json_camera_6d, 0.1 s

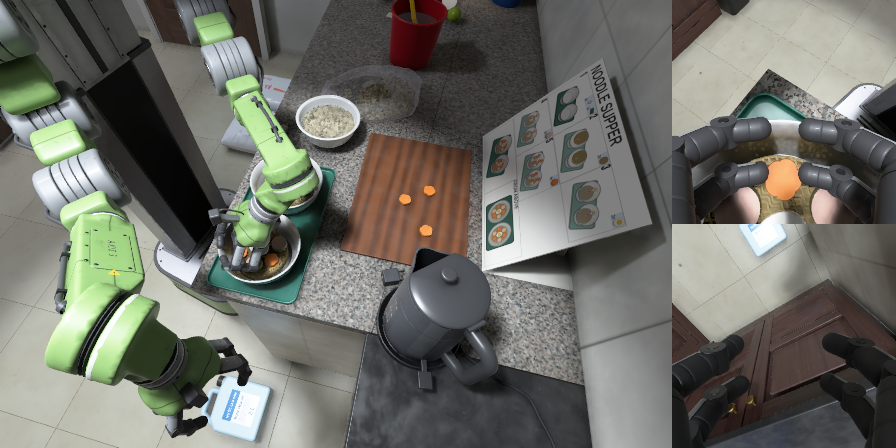R -185 254 514, 11 61 79, 68 -62 38, 59, tips 18 -38 147, 18 37 147, -18 37 147, -18 -37 147. L -224 64 702, -60 58 56, -34 -81 48, 18, tips 18 17 131, 18 -17 131, -18 -18 131, -18 19 131. Base. Camera 1488, 1 -52 -86
{"right": {"position": [-0.185, 0.254, 0.514], "rotation": [-0.722, -0.492, 0.486, 0.682, -0.623, 0.383], "gripper": 0.059, "thumb": [0.018, -0.038, 0.147], "index": [0.018, 0.037, 0.147], "middle": [-0.018, 0.037, 0.147], "ring": [-0.018, -0.037, 0.147]}, "left": {"position": [-0.224, 0.064, 0.702], "rotation": [-0.730, -0.099, -0.676, -0.335, -0.810, 0.481], "gripper": 0.018, "thumb": [0.018, 0.017, 0.131], "index": [0.018, -0.017, 0.131], "middle": [-0.018, -0.018, 0.131], "ring": [-0.018, 0.019, 0.131]}, "base": [0.000, 0.000, 0.000]}

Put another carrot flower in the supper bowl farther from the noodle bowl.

{"right": {"position": [-0.185, 0.255, 0.514], "rotation": [-0.722, -0.491, 0.487, 0.682, -0.623, 0.383], "gripper": 0.060, "thumb": [0.018, -0.038, 0.147], "index": [0.018, 0.038, 0.147], "middle": [-0.018, 0.038, 0.147], "ring": [-0.018, -0.038, 0.147]}, "left": {"position": [-0.224, 0.064, 0.702], "rotation": [-0.730, -0.100, -0.676, -0.335, -0.810, 0.482], "gripper": 0.032, "thumb": [0.018, 0.027, 0.131], "index": [0.018, -0.027, 0.131], "middle": [-0.018, -0.018, 0.128], "ring": [-0.018, 0.020, 0.128]}, "base": [0.000, 0.000, 0.000]}
